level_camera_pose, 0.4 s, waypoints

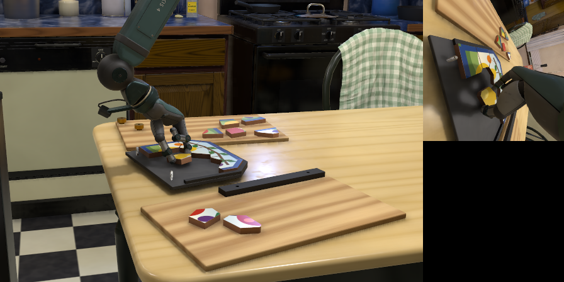R -62 415 1244, 36 89 -27, 61 0 80, 24, tips 15 19 124, 16 73 125, 6 44 63. Base. Camera 1198, 1 29 96, 100 -2 0
R484604561536589473561500580024t500500500i500500500m500500500 B500500500

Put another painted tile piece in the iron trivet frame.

R484605561536589473561500579029t501497500i500504500
